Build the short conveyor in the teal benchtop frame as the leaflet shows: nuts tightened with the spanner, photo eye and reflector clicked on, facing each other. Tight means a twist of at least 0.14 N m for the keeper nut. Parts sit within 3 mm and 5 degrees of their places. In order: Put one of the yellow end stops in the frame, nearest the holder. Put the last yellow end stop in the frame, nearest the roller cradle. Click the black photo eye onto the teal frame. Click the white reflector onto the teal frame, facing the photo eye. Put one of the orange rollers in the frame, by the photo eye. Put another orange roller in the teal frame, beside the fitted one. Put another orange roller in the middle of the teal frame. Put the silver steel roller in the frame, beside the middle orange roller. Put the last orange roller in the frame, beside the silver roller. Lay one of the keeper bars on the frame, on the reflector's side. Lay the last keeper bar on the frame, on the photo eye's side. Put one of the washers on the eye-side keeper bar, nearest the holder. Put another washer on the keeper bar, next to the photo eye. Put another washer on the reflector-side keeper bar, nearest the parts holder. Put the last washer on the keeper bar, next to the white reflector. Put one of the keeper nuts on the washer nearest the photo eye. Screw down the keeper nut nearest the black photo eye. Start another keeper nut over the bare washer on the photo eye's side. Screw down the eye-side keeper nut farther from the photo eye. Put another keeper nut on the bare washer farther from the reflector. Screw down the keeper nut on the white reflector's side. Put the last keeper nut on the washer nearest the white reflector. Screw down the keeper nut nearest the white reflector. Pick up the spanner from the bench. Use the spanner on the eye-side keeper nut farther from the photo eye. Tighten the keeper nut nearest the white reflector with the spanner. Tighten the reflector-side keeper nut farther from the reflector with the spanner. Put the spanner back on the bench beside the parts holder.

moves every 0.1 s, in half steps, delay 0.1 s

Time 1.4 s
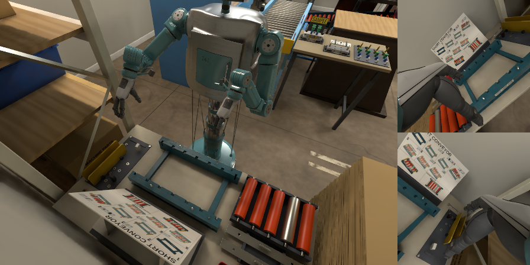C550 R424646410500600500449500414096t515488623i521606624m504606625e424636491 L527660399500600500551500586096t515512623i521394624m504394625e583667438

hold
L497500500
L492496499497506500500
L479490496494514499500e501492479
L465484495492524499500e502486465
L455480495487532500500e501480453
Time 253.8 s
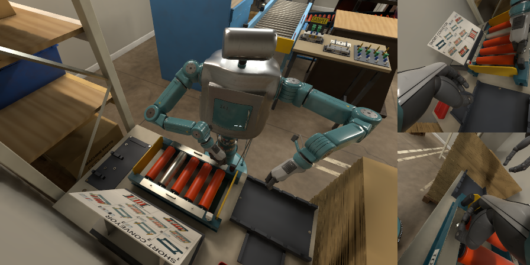C550 R526715382501600499579499438003t518534606i519558608m506545564e444678431 L575674335499600500589501545020t515471625i521436625m504436625e660633379

R499514498
R500512500
R500508500
Ri500495497
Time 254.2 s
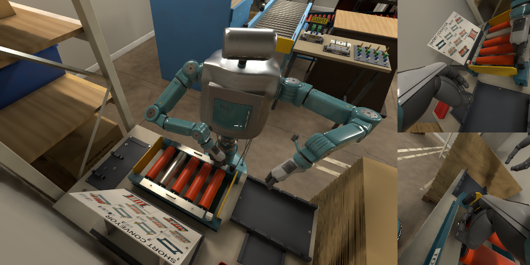C550 R526717382501600499579499438002t518534606i519557608m506545564e444679432 L575674335499600500589501545020t515471625i521436625m504436625e660633379

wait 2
Rt500502499i500499499m500500501
Rt500498500i500504500m500500502
Ri501505500m500500503
Rt496498500i504503500m500500503
Rt492500500i507500500m500500503
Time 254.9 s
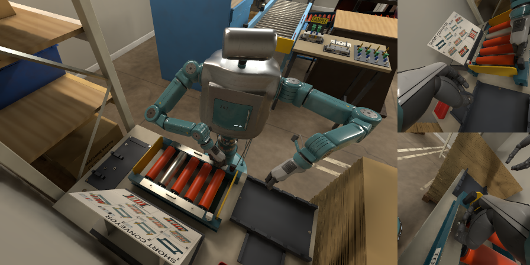C550 R526717381501600499579499438006t518532606i519561608m506545566e444679432 L575674335499600500589501545020t515471625i521436625m504436625e660633379

R501500502t490502500i509497500
Ri506496500
Rt498504500i502495500m500500501
Rt502506499i497494499m500500501
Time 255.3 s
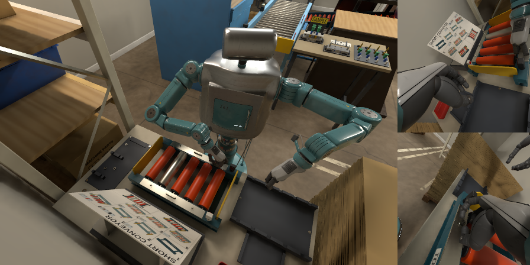C550 R526717382501600499579499438003t508534606i528558608m506545569e444679432 L575674335499600500589501545020t515471625i521436625m504436625e660633379

Rt505507498i496493498
Rt505504499m500500501
Ri497496498
Rt505503499
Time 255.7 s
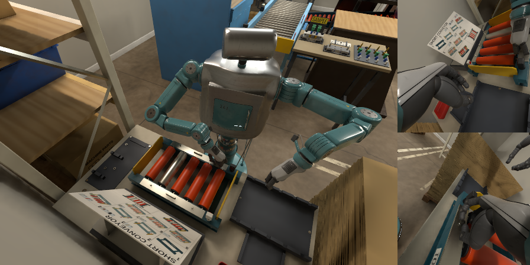C550 R526717382501600499579499438000t510537606i526555608m506545570e444679432 L575674335499600500589501545020t515471625i521436625m504436625e660633379

Rt505503498i496497498m500500501
Rt506503498i496497498
Rt506503498i496497498
Rt506504498i496497498
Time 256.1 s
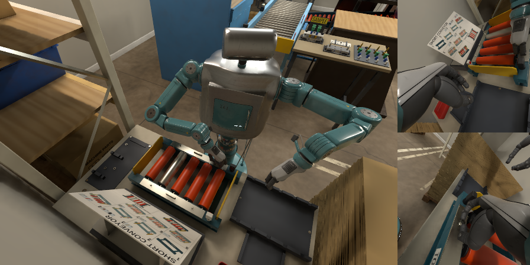C550 R526717382501600499579499438001t514535606i522556608m506545571e444679432 L575674335499600500589501545020t515471625i521436625m504436625e660633379

Rt505504498
hold
Rt502499500i499501500
Rt502498499i499504500
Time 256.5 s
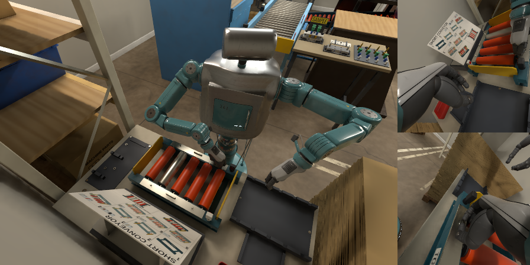C550 R526717382501600499579499438002t518534606i518557608m506545571e444679432 L575674335499600500589501545020t515471625i521436625m504436625e660633379

Rt502498499i500504500
Rt498498499i502503499
Rt493500500i506501500
Rt490501500i509498500
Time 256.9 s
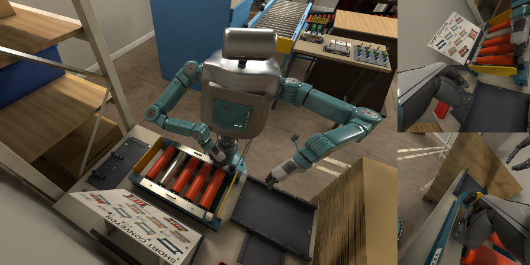C550 R526717382501600499579499438007t518532606i519562608m506545571e444679432 L575674335499600500589501545020t515471625i521436625m504436625e660633379

Rt490502500i508497500
Rt495503500i504495499
Rt500505500i499494499
Rt504507499i496493498
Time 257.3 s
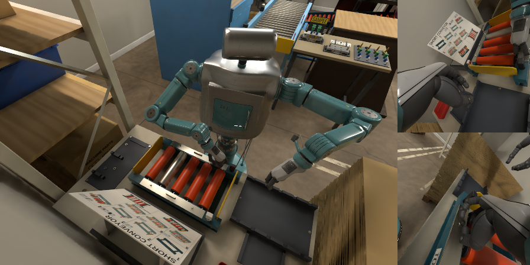C550 R526717382501600499579499438002t508534606i528558608m506545571e444679432 L575674335499600500589501545020t515471625i521436625m504436625e660633379

Rt505505499i496494499
Rt505504499
Ri497496498
Rt505503498i497497498
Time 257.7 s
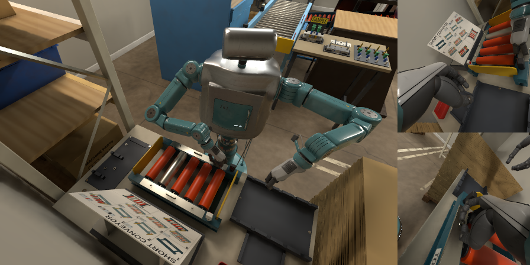C550 R526717382501600499579499438000t511536607i525555608m506545571e444679432 L575674335499600500589501545020t515471625i521436625m504436625e660633379

Rt505503498i496497498
Rt506503497
Rt506504497i496497497
Rt506504497
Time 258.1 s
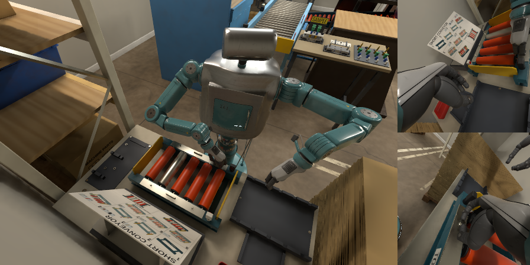C550 R526717382501600499579499438001t515535606i522557609m506545571e444679432 L575674335499600500589501545020t515471625i521436625m504436625e660633379

Rt505504498
Rt502499500i499500500
Rt501499500i499503500
Rt501498499i499505500
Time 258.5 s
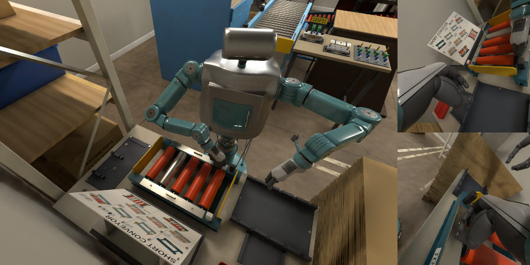C550 R526717382501600499579499438003t518534606i518558608m506545571e444679432 L575674335499600500589501545020t515471625i521436625m504436625e660633379

Rt500498499i501504499
Rt496499500i505501500
Rt491501500i508498500
Rt489502500i509496500
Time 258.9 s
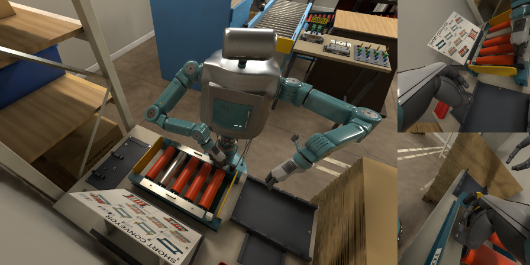C550 R526717382501600499579499438007t517532606i521562608m506545571e444679432 L575674335499600500589501545020t515471625i521436625m504436625e660633379

Rt493503500i506496500
Rt499504499i501495499
Rt503506499i497493498
Rt504506499i495493498
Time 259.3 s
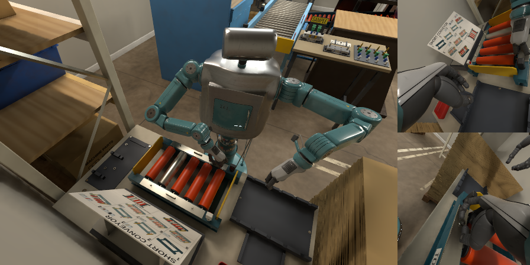C550 R526717382501600499579499438000t509535606i528557607m506545571e444679432 L575674335499600500589501545020t515471625i521436625m504436625e660633379

Rt504504500
Rt505503499i497496499
Rt505503498i497497498
Rt505503498i496497498
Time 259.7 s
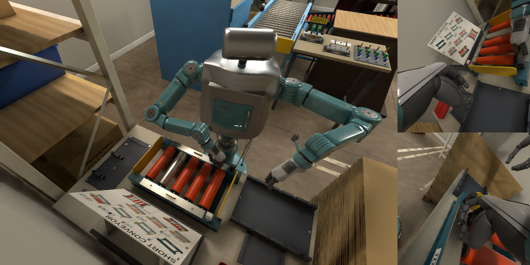C550 R526717382501600499579499438000t511536606i525555608m506545571e444679432 L575674335499600500589501545020t515471625i521436625m504436625e660633379

R500502500t506503498
Rt506504498i496497498
Rt506504498
hold
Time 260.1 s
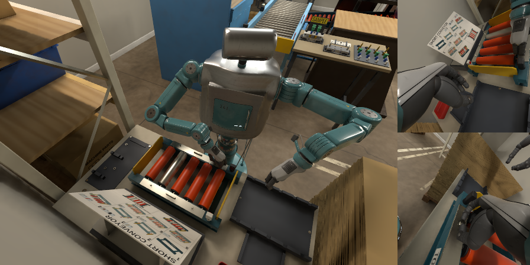C550 R526717382501600499579499438001t516535606i521557609m506545571e444679432 L575674335499600500589501545020t515471625i521436625m504436625e660633379

Rt504505498
Rt502499499i499502499
Rt502498499i499505499
Rt501498499
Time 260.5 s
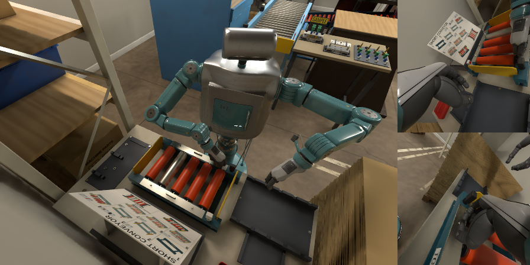C550 R526717382501600499579499438003t519533606i519558608m506545571e444679432 L575674335499600500589501545020t515471625i521436625m504436625e660633379

Rt497499500i502503500
Rt493500500i507500500
Rt489501500i509497500
Rt491502500i507496500
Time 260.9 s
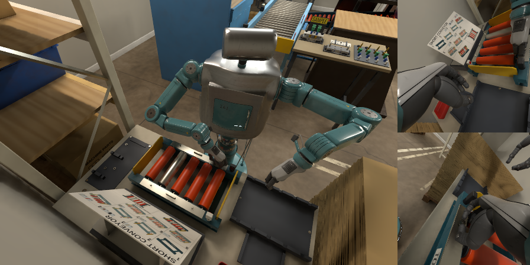C550 R526718382501600499579499438006t515532606i523562608m506545571e444679432 L575674335499600500589501545020t515471625i521436625m504436625e660633379

Rt496503500i503495500
Rt501505499i498494499
Rt504507499i496493498
Rt505505499
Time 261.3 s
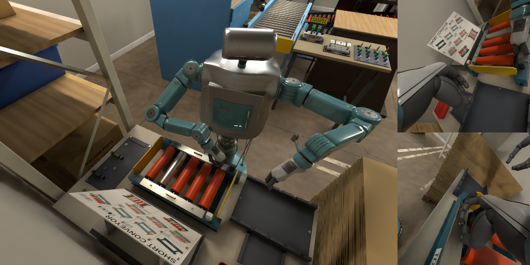C550 R526718382501600499579499438000t509536605i527556608m506545571e444679432 L575674335499600500589501545020t515471625i521436625m504436625e660633379

hold
Rt505503499i497496498
Rt505503499i496496498
Rt506503498i496497498
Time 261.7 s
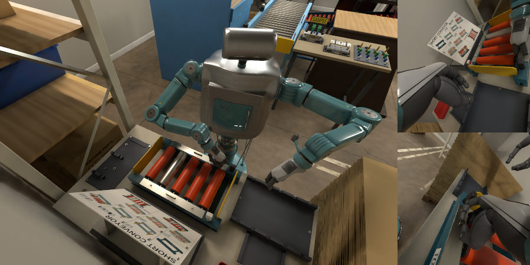C550 R526717381501600499579499438000t511536606i525556608m506545571e444679432 L575674335499600500589501545020t515471625i521436625m504436625e660633379

Rt507503498i496496498
Rt506504498i496496498
Rt506504498
hold
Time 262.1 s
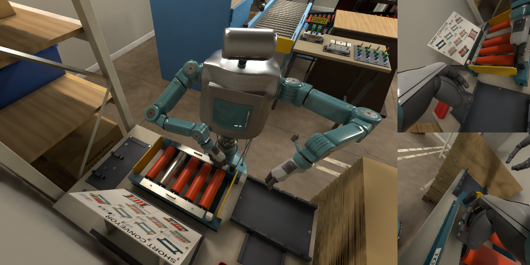C550 R526717381501600499579499438002t516534606i520557609m506545571e444679432 L575674335499600500589501545020t515471625i521436625m504436625e660633379

Rt502500499i499501499
Rt501499499i499504499
Rt501498499i499505499
Rt499498500i501503500
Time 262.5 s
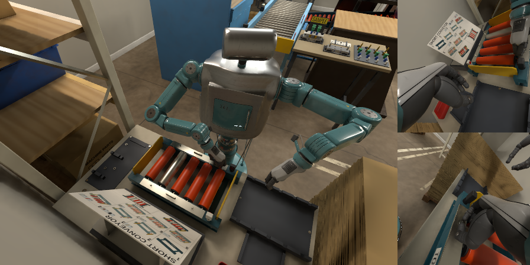C550 R526718382501600499579499438004t519533606i518560608m506545571e444679432 L575674335499600500589501545020t515471625i521436625m504436625e660633379

Rt495499500i506501500
Rt491501500i509498500
Rt490502500i509496500
Rt494503500i505495500
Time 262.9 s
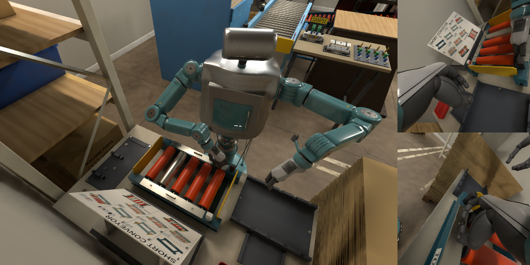C550 R526718382501600499579499438006t512532606i525561608m506545571e444679432 L575674335499600500589501545020t515471625i521436625m504436625e660633379

Rt499504499i500494499
Rt503506499i496493498
Rt505506499i496494498
hold
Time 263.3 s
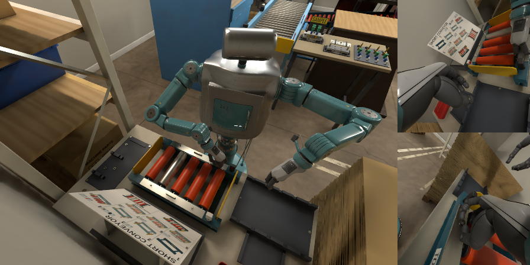C550 R526718382501600499579499438000t509536606i527555608m506545571e444679432 L575674335499600500589501545020t515471625i521436625m504436625e660633379

Rt505503499i497496498
Rt505503498i496497498
Rt506503498i496497498
Ri496497498
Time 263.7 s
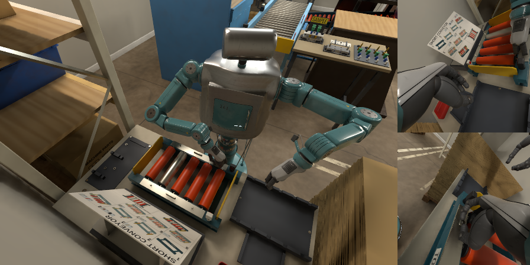C550 R526717382501600499579499438000t512535606i524556608m506545571e444679432 L575674335499600500589501545020t515471625i521436625m504436625e660633379

Rt505504498i496497498
Rt506504498
hold
hold
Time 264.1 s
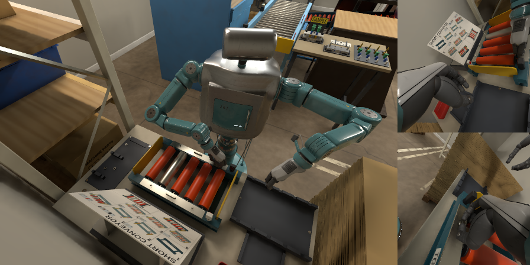C550 R526717382501600499579499438002t517534606i519557609m506545571e444679432 L575674335499600500589501545020t515471625i521436625m504436625e660633379

Rt502499499i499502499
Rt502498499i499505499
Rt500498499
Rt496499500i503502500
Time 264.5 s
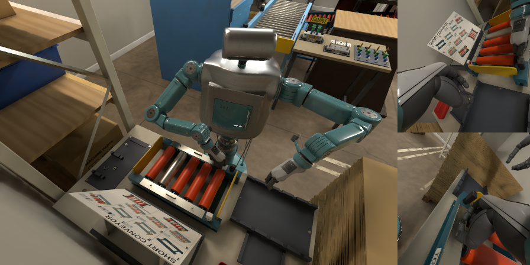C550 R526718382501600499579499438005t519533606i518560608m506545571e444679432 L575674335499600500589501545020t515471625i521436625m504436625e660633379

Rt492500500i508499500
Rt490502500i510497500
Rt492502500i507496500
Rt497504500i502495500
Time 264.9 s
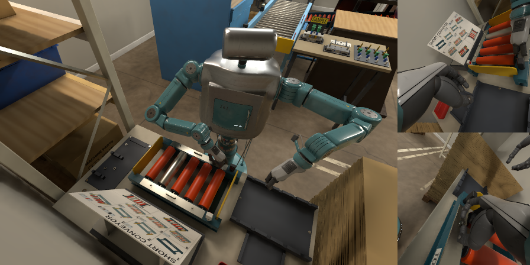C550 R526718382501600499579499438005t510533606i527560608m506545571e444679432 L575674335499600500589501545020t515471625i521436625m504436625e660633379

Rt502506499i497494499
Rt504507499i495493498
Rt505504499
Ri497496498
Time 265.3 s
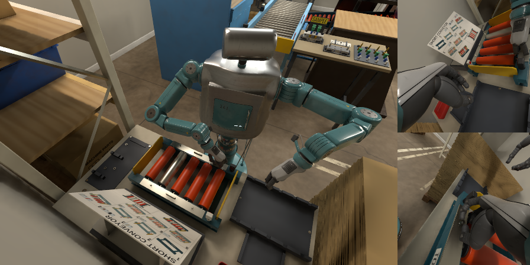C550 R526718382501600499579499438000t509537606i526555608m506545571e444679432 L575674335499600500589501545020t515471625i521436625m504436625e660633379

Rt505503498i497496498
Rt505503498i496496498
Rt506503498i496497498
Rt506504498i496497498
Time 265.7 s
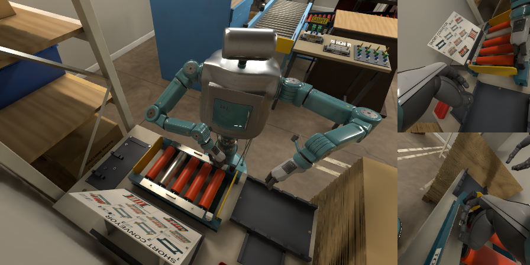C550 R526717382501600499579499438000t513535606i523556608m506545571e444679432 L575674335499600500589501545020t515471625i521436625m504436625e660633379

Rt506504498
Rt505504498i498496498
hold
Rt502499499i499501499
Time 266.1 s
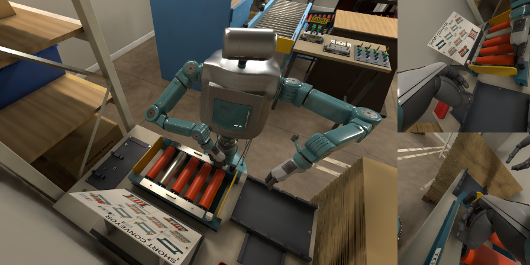C550 R526717381501600499579499438002t518534606i519557609m506545571e444679432 L575674335499600500589501545020t515471625i521436625m504436625e660633379

Rt502498499i499504499
Rt501498499i499505499
Rt498499500i502503500
Rt493500500i506500500
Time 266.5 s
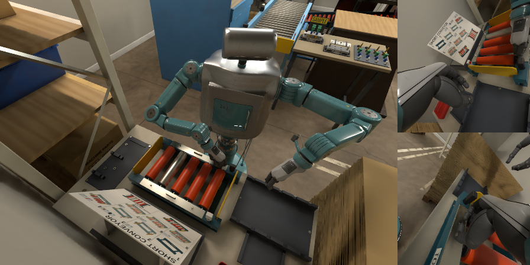C550 R526718382501600499579499438006t519532605i518561608m506545571e444679432 L575674335499600500589501545020t515471625i521436625m504436625e660633379

Rt490501500i509497500
Rt490502500i508496500
Rt495503500i504496500
Rt501505500i499494499
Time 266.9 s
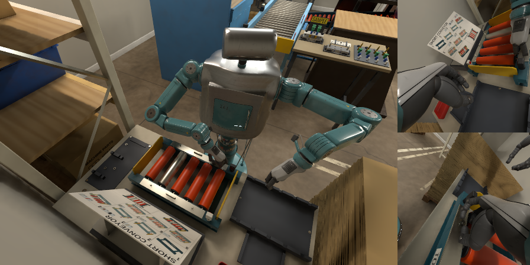C550 R526718382501600499579499438004t508533606i528559608m506545571e444679432 L575674335499600500589501545020t515471625i521436625m504436625e660633379

Rt504507499i496493498
Rt505505499
Rt505504499
Ri497496498
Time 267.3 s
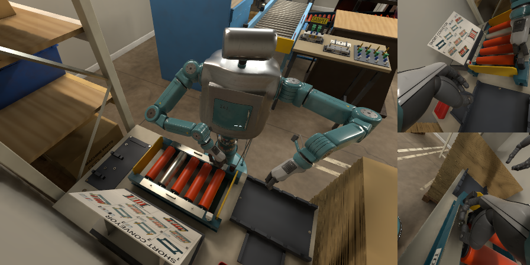C550 R526717382501600499579499438000t510537606i526555608m506545571e444679432 L575674335499600500589501545020t515471625i521436625m504436625e660633379

Rt505503498i496496498
Rt506503498i496497498
Rt507503498i496496498
Rt506504497i496496497
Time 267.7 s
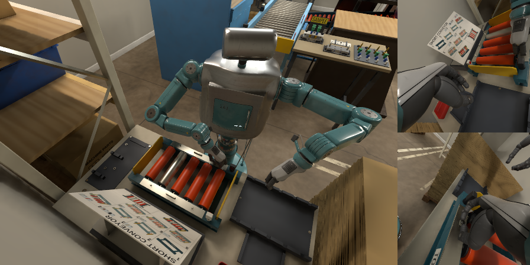C550 R526717382501600499579499438001t513535607i523556608m506545571e444679432 L575674335499600500589501545020t515471625i521436625m504436625e660633379

Rt506504497
hold
Rt502500500i499500500
R501500502t502499500i500503500
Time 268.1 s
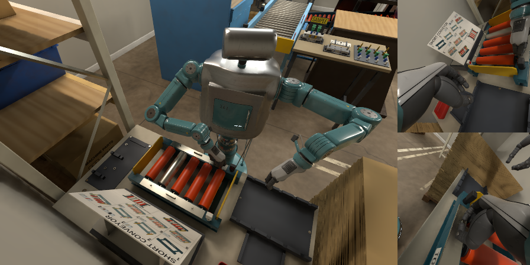C550 R526718381501600499579499438002t518534606i519557608m506545571e444679432 L575674335499600500589501545020t515471625i521436625m504436625e660633379

Rt502497500i500505500
Rt500498499
Rt495499499i504502499
Rt491501500i508498500
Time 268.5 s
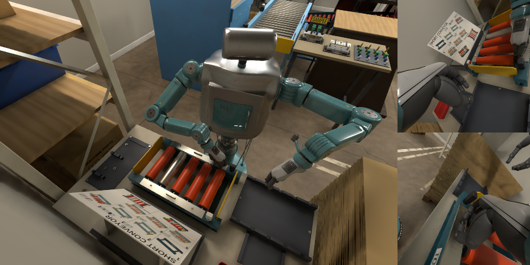C550 R526718382501600499579499438007t519532606i519562608m506545571e444679432 L575674335499600500589501545020t515471625i521436625m504436625e660633379

Rt489502500i509496500
Rt493503500i506495500
Rt498504500i501495499
Rt503506499i497494498
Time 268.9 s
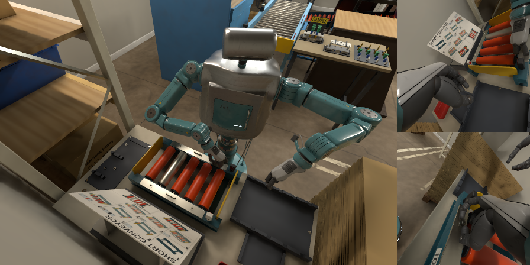C550 R526718382501600499579499438003t508534606i528558608m506545571e444679432 L575674335499600500589501545020t515471625i521436625m504436625e660633379

Rt505507499i496493498
Rt505504499i497495499
Ri497496498
Rt505503498i496497498
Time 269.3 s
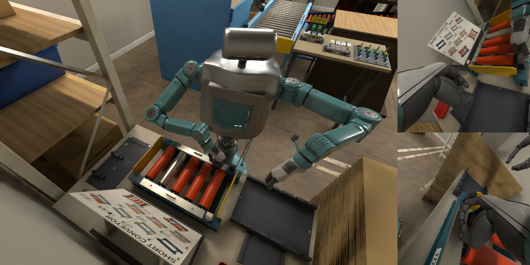C550 R526717382501600499579499438000t510536606i526555608m506545571e444679432 L575674335499600500589501545020t515471625i521436625m504436625e660633379

R500502500t505503498
Rt506503498i496497498
Rt506504498i496497498
Rt506504498
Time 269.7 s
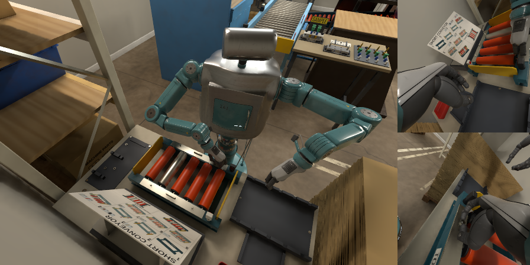C550 R526718382501600499579499438001t514535606i522557609m506545571e444679432 L575674335499600500589501545020t515471625i521436625m504436625e660633379

Ri498496498
Rt504505498
Rt502499499i499501499
Rt502498499i499505499
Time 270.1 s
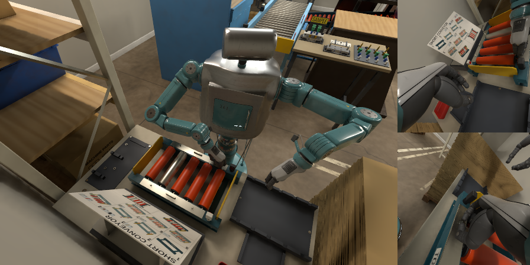C550 R526718382501600499579499438002t518534606i519557609m506545571e444679432 L575674335499600500589501545020t515471625i521436625m504436625e660633379

Rt501498499
Rt497499500i502503500
Rt493500500i507500500
Rt489501500i509497500
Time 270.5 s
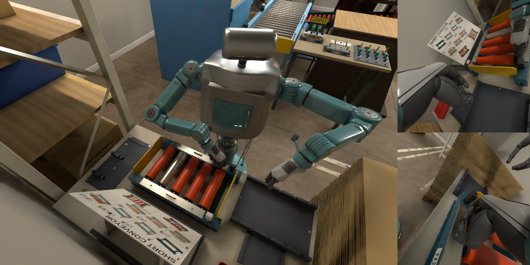C550 R526718382501600499579499438007t518532606i520562608m506545571e444680432 L575674335499600500589501545020t515471625i521436625m504436625e660633379

Rt491502500i507496500
Rt496503500i503495500
Rt501505500i498494499
Rt504507499i496493498
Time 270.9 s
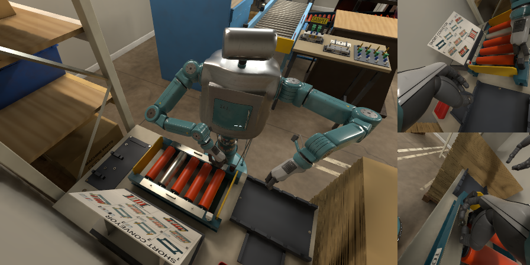C550 R526718382501600499579499438002t508534606i528557608m506545571e444680432 L575674335499600500589501545020t515471625i521436625m504436625e660633379

Rt505505499
hold
Rt505503499i497496498
Rt505503498i496496498
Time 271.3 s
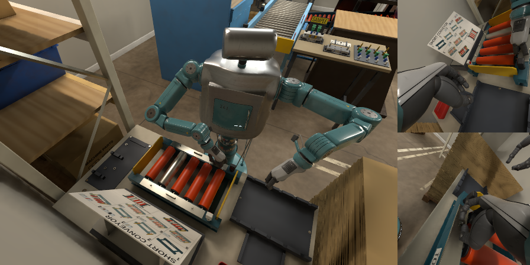C550 R526718382501600499579499438000t510536606i526556608m506545571e444679432 L575674335499600500589501545020t515471625i521436625m504436625e660633379

Rt506503498i496497498
Rt506503498i496497498
Rt506504498i497496498
Rt505504498i497496498
